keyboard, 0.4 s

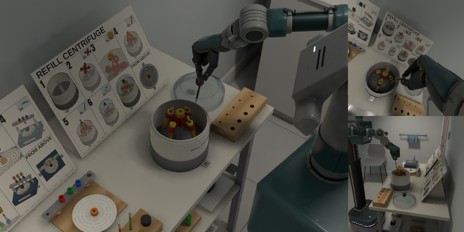R 83 889 973, -12 98 -14, -80 -2 60, 0, tips 15 34 125, 17 51 125, 6 44 71, -9 40 63, -22 40 57. Base. Camera 1169, 1 74 68, 100 -1 0

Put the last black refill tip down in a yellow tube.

> a45 f4 s29 k4 e1 j4
